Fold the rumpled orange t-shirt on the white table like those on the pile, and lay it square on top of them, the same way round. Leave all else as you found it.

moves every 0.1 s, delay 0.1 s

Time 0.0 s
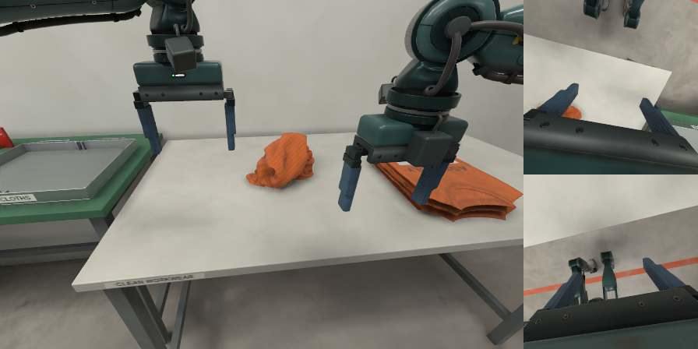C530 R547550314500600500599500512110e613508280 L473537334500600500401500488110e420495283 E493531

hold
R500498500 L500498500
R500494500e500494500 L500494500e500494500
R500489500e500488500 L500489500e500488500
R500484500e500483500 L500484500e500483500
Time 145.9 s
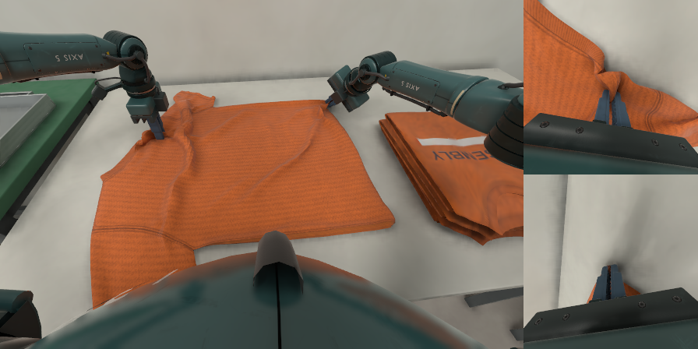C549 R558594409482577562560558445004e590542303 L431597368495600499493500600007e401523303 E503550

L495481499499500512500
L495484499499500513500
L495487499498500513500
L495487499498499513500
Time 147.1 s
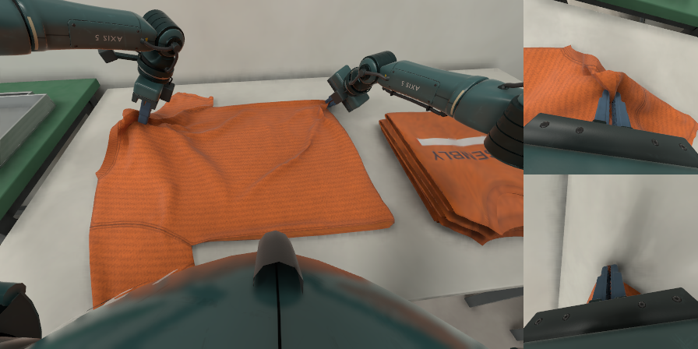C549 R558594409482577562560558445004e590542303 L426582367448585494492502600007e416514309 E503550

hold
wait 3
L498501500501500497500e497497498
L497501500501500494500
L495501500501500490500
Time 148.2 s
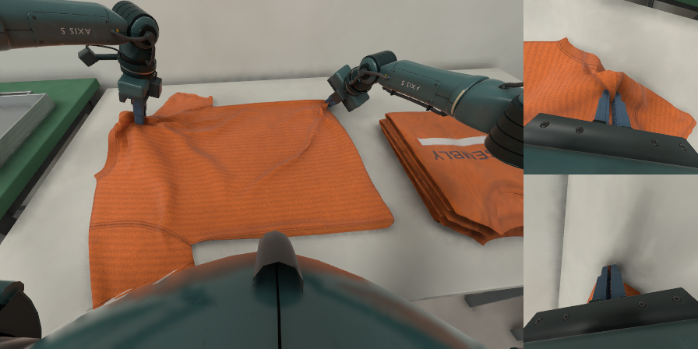C549 R558593409482577562560558445004e590542303 L424583367464593497493501600007e408514305 E503550

L501504500501500486500
L501504501502500486500
L502505501502500486500
L505506501502500486500
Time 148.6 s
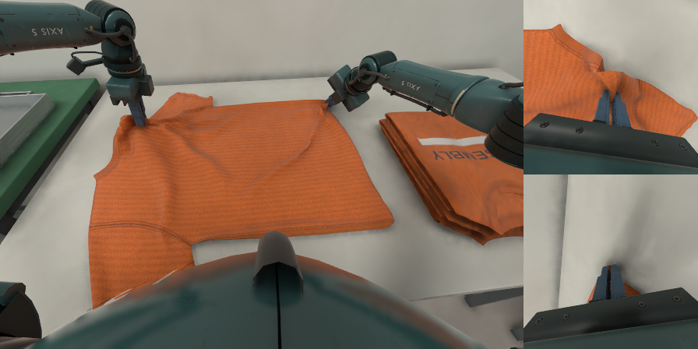C549 R558593409482577562560558445004e590542303 L424585367486599499493500600007e401516301 E503550

L506507501502500486500
L508508501501500486500
L510509501501500486500
L512509501502500486500
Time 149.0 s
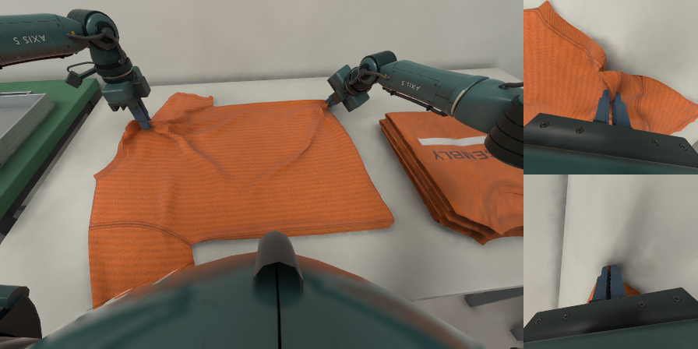C549 R558593409482577562560558445004e590542303 L427588367507600501493500600007e395521299 E503550

L513508501502500487500
L515507502501500490500
L516507502501500494500
L518507502500500498500
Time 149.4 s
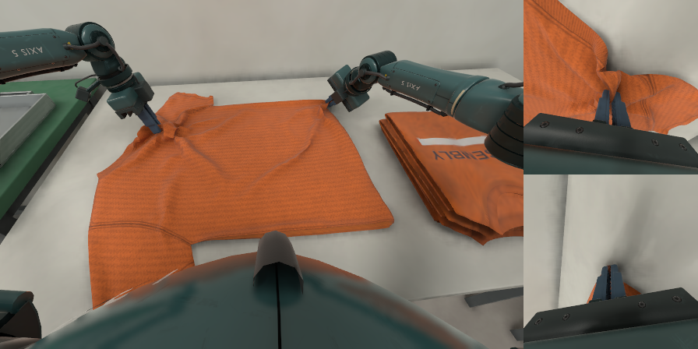C549 R558593409482577562560558445004e590542303 L433592368523597503493499600007e393525297 E503550

L519506502500500501500
L520505503500500502500
L520504502
L521503502500499501500
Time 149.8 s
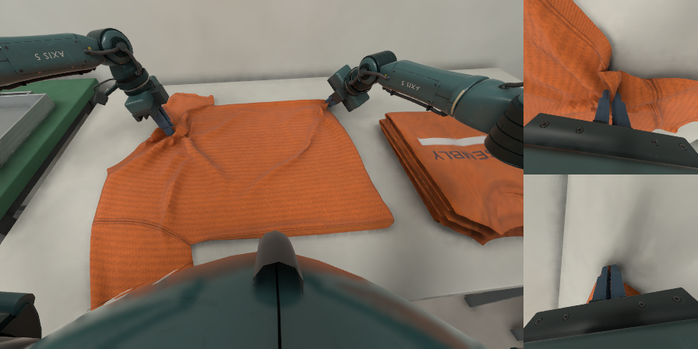C549 R558593409482577562560558445004e590542303 L441594369522597503493499600007e396526300 E503550

L520502502500500502500
L516502502
L510502501
L505501501
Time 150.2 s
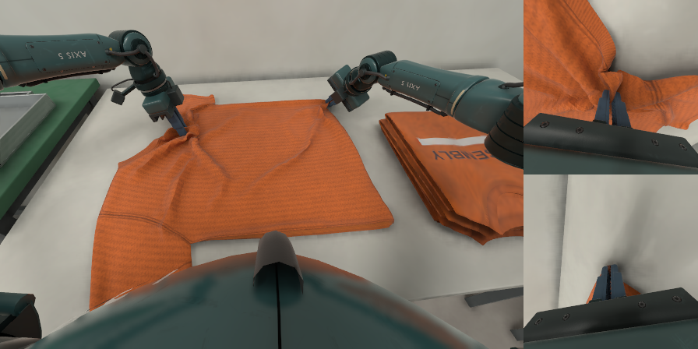C549 R558593409482577562560558445004e590542303 L448595369520598503493499600007e401526304 E503550

hold
hold
L500500500
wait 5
L495498499499499502500
L489495499499499504500e500493499
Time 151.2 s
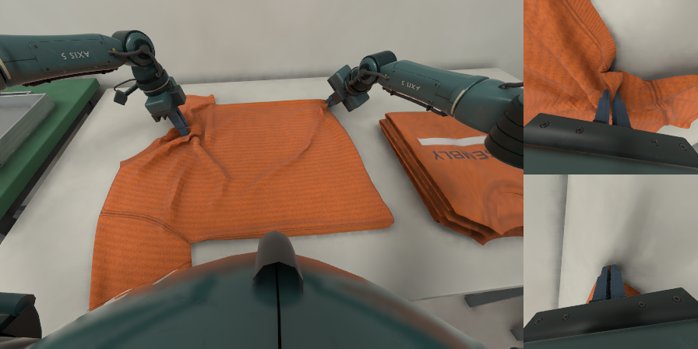C549 R558593409482577562560558445004e590542303 L449595370520598503493499600007e402526304 E503550

L483493498499500506500e499491498
L480492498499500507500e498491497
L477495497499500507500e497493497
L476496497499500507500
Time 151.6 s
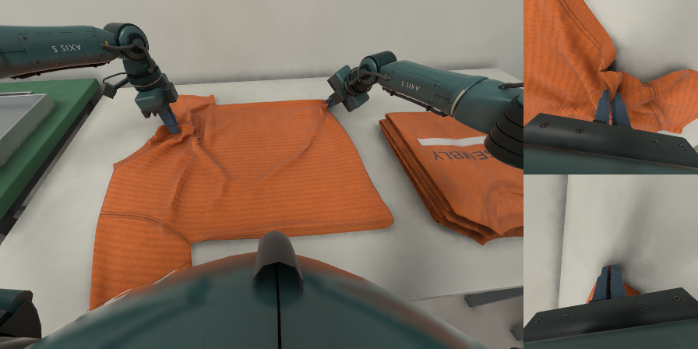C549 R558594409482577562560558445004e590542303 L442592369512599501492500600007e401523303 E503550

L476499497499500506500
L477501498500500504500
L477503498500500503500
L478504497499500503500
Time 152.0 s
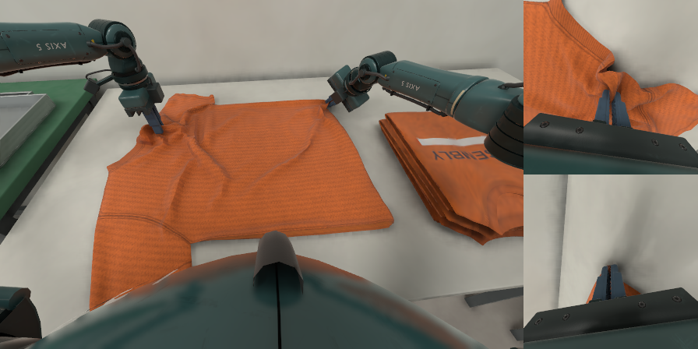C549 R558594409482577562560558445004e590542303 L432592368504600501492500600007e399521301 E503550

L483508498499500503500
L488512499500500503500
L495513500500500502500
L500510500
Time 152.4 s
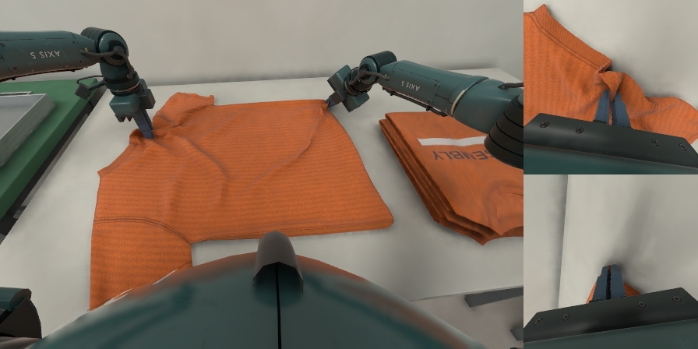C549 R558594409482577562560558445004e590542303 L425596367500600500493500600007e397522300 E503550

L502506500
hold
hold
hold
L501502500500500500540
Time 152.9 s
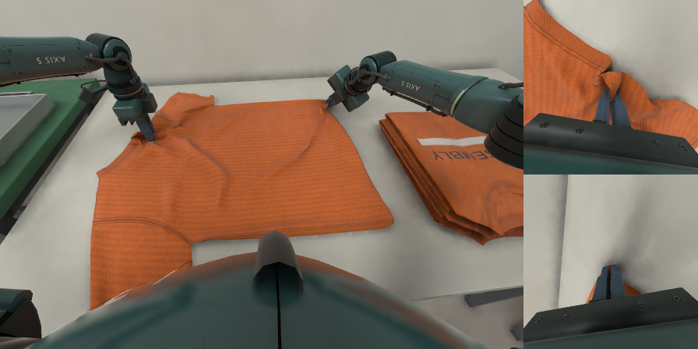C549 R558594409482577562560558445004e590542303 L425598367500600500493500600007e397523301 E503550

L501502500500500500540
L500502500500500500540
L500501500500500500535
hold
